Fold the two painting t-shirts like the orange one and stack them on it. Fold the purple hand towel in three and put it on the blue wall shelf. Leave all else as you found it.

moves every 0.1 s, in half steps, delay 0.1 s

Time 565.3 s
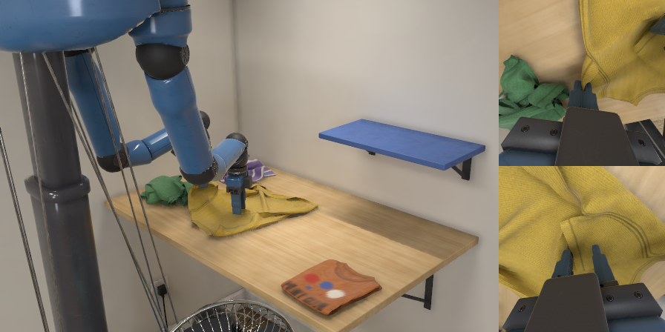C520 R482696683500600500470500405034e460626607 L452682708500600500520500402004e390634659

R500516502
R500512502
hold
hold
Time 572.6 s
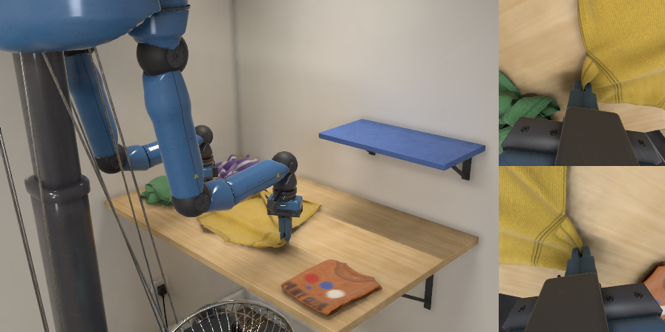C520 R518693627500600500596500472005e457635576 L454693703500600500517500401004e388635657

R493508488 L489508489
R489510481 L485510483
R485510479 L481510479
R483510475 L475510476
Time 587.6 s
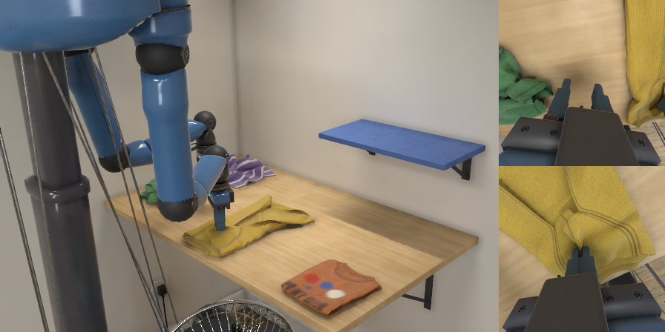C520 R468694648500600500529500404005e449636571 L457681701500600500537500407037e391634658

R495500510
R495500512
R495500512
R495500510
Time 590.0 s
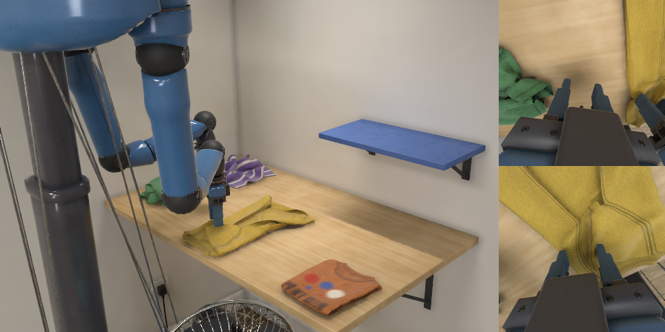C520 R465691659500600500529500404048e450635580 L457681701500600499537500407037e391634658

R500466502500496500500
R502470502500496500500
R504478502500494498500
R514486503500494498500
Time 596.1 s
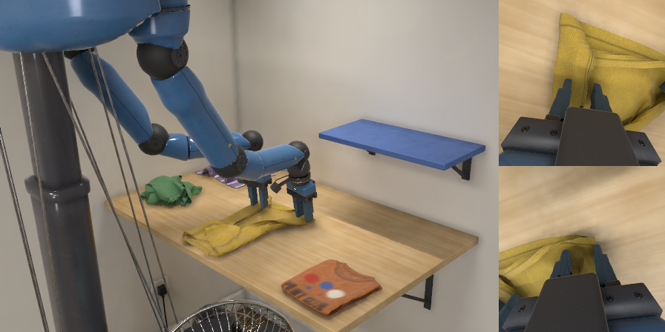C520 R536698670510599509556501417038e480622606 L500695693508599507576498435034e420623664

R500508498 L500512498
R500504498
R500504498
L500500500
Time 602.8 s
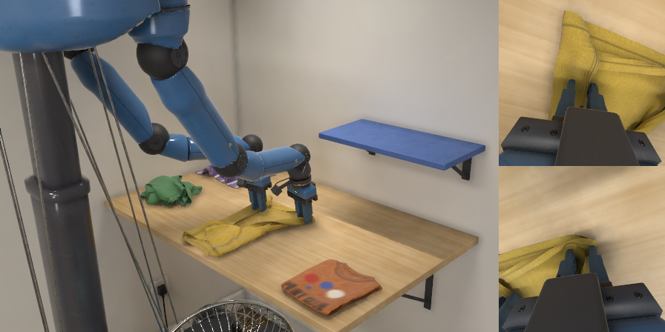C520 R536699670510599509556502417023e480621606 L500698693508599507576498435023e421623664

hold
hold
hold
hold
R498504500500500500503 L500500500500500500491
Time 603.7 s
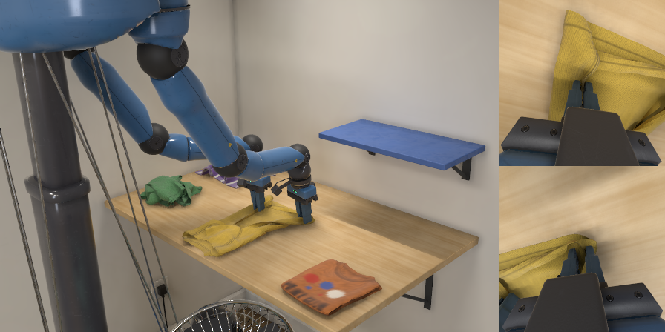C520 R536699670510599510556502417019e480621606 L499698693508599507576498435007e421623664

R500504498498500500497
hold
hold
R500504498500500500496
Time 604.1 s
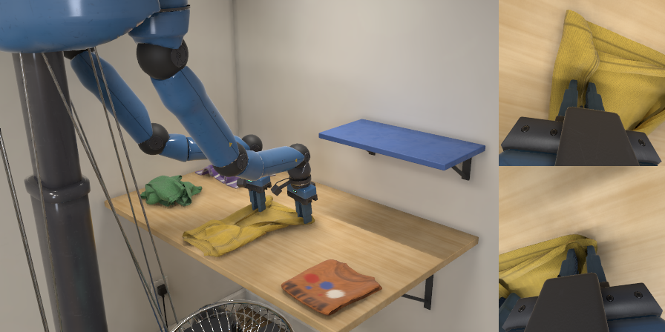C520 R536699670510599509556502417019e480621606 L499698693508599507576498435017e421623664

hold
R498504498500500500496 L500500500500500500494
L500500502
hold
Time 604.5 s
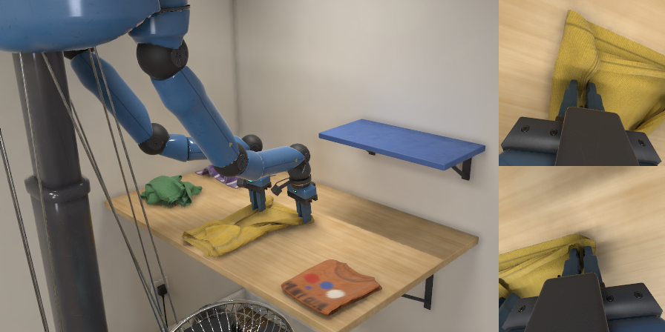C520 R536699670510599509556502417011e480621606 L499698693508599507576498435017e420623664

hold
hold
hold
R500504498500500500496 L500500500500500500496
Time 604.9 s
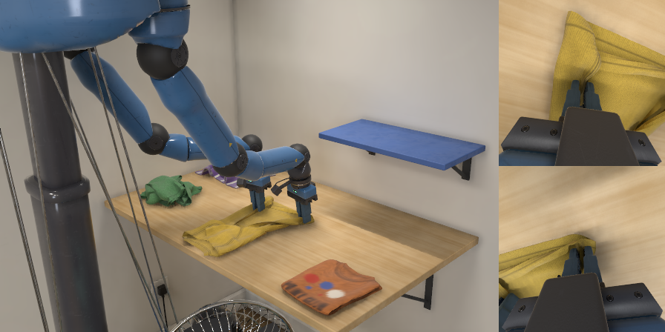C520 R536699670510599509556502417011e480621606 L499698693508599507576498435011e421623664

hold
R498504498500500500496 L498500500500500500504
hold
L500500502500500500495
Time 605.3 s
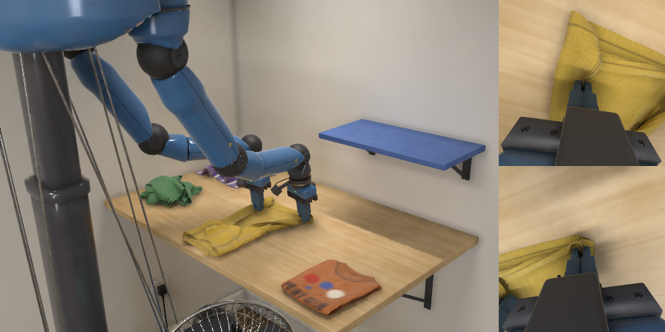C520 R536699670510599509556502417006e480621606 L499698693508599507576498435004e420623664

R498504498500500500495
hold
hold
hold
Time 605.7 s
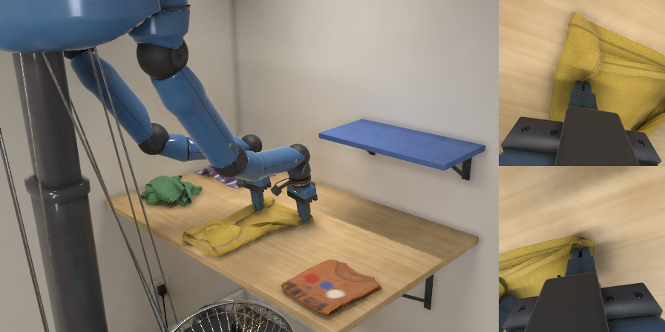C520 R536699670511599509556502417004e480621606 L499698694508599507576498435002e420623664

hold
R500502500 L498492502
R500500500 L498486504
R500498500 L496482508
R500494500 L493478510
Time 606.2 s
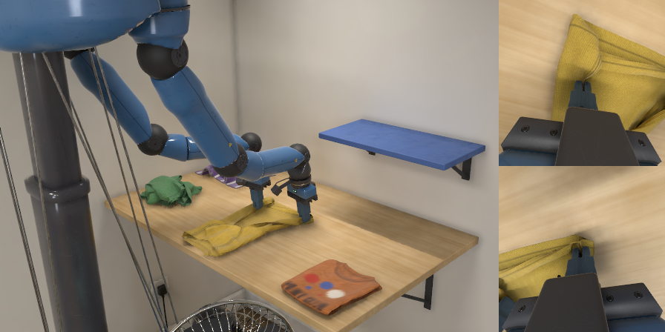C520 R536699670510599509556502417004e480621606 L499696694508599507576498435002e419624664

R502492500 L491478511
R502492500 L491478513
R502494502 L489480515
R502496502 L487484517
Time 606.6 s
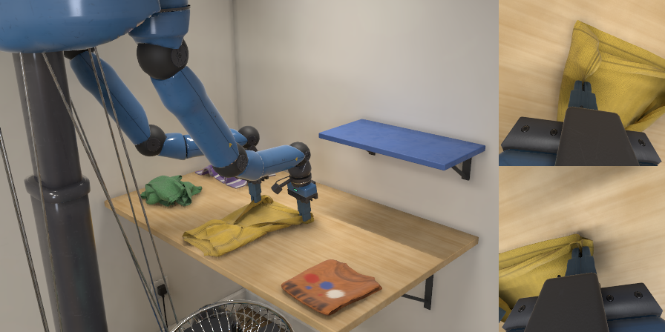C520 R537698671510599509556502417004e480621606 L497691697508599507576498435002e417625665

R502496502 L485486521
R502496502 L483488523
R502496502 L483492521
L483492521
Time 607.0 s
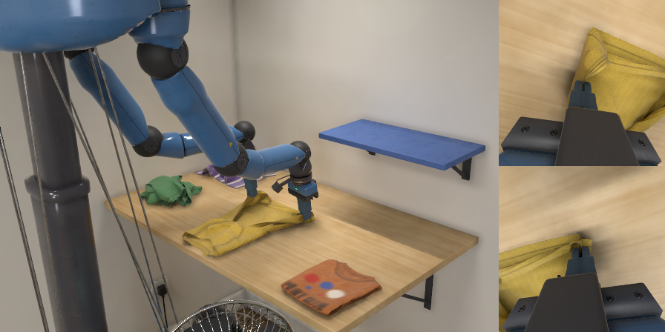C520 R537697671510599509556502417004e480621606 L494688702508599507576498435002e416625666

L483494519
R500498500 L487498515
L493500510
hold
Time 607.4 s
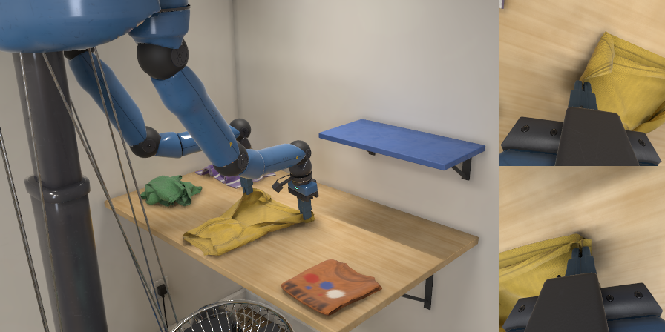C520 R537697671510599509556502417004e480621606 L490688705508599506576498435002e413626667

L500498500
hold
hold
hold
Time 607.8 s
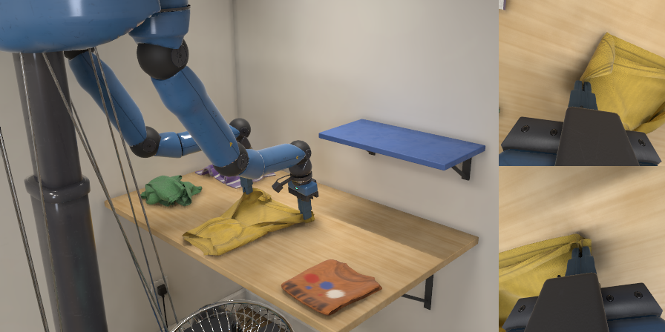C520 R537697671510599509556502417004e480621606 L490687706508599507576498435002e413626667

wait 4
L498502506
L493504512
L491504515
L491506517
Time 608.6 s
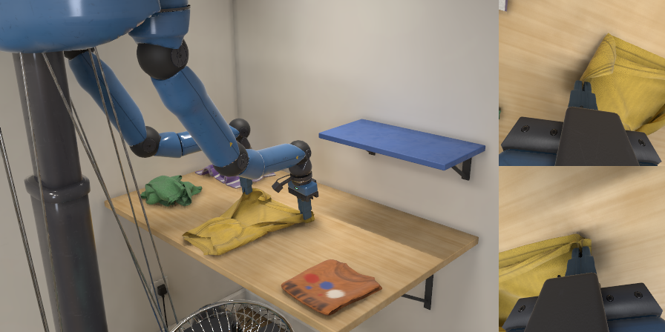C520 R537697671510599509556502417004e480621606 L489688707508599507576498435002e413626667

L491508519
L491510519
L491512519
L493512520
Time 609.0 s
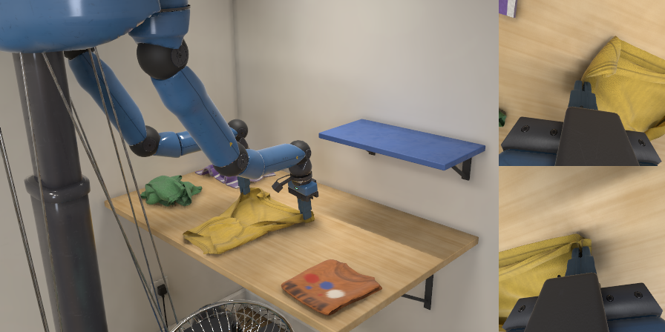C520 R537697671510599509556502417004e480621606 L487690711508599506576498435002e413626669

L495512518
L495512516
L495512512
L495510510
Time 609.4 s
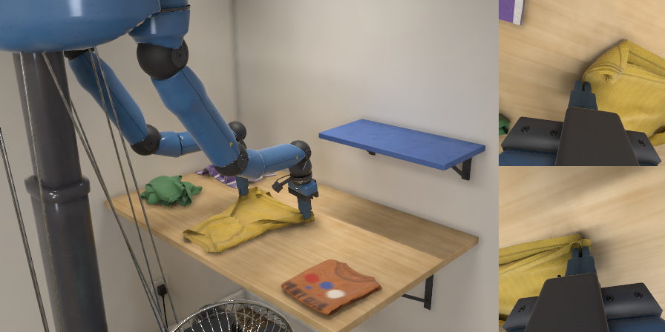C520 R537697671510599509556502417004e480621606 L486693715508599506576498435002e413625671

hold
hold
L500500500
L500500500
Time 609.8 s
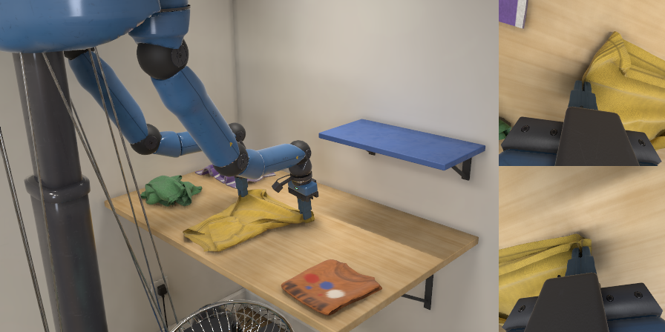C520 R537697671510599509556502417004e480621606 L486694716508599507576498435002e413625671

hold
hold
hold
hold
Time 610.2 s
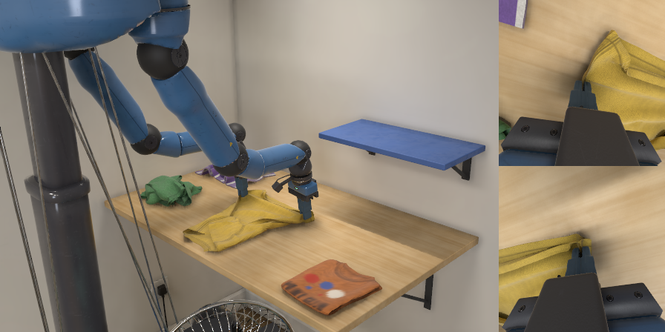C520 R537697671510599509556502417004e480621606 L486694716508599507576498435002e413625671

hold
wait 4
R502500500 L500500502
R504500502 L500502506
R506498502 L499504510
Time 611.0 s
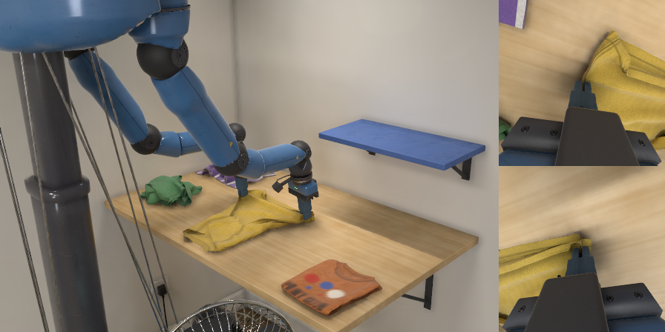C520 R537697671510599509556502417004e481621606 L486694716508599507576498435002e413625671

R506498502 L499504512
R506500502 L499504512
R504500502 L497504512
R504498502 L497504510
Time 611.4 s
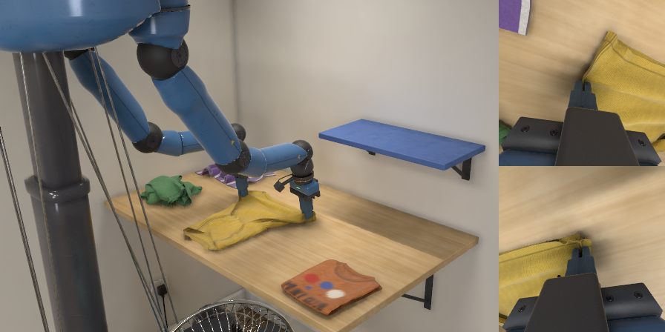C520 R539697672510599509556502417004e482620607 L486696719508599506576498435002e414624673

R504498502 L500502508
R502500500
hold
hold
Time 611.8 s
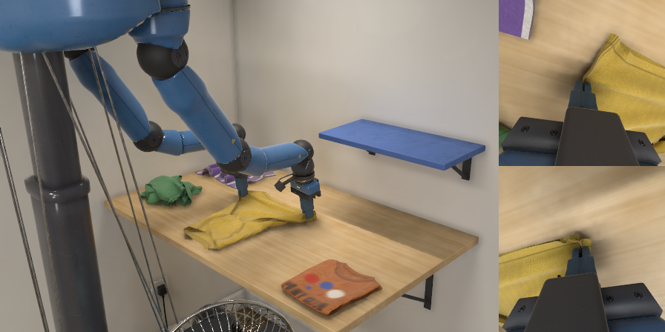C520 R539697672510599509556502417004e482619608 L486696720508599506576498435002e415624674

hold
L502494498
L504486494
L508482492
L511482491
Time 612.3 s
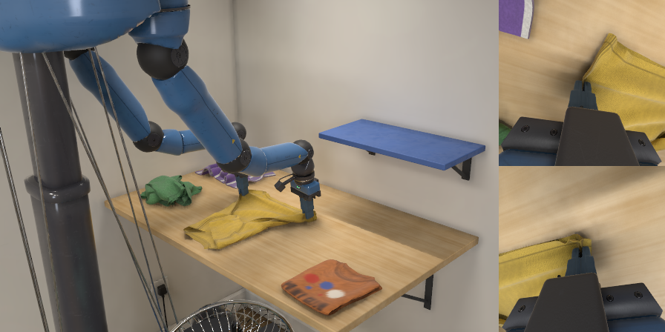C520 R539697672510599509556502417004e482619608 L487694719508599507576498435002e415624673

L513482489
L515482487
L519482483500504500500
L523482481500506502500
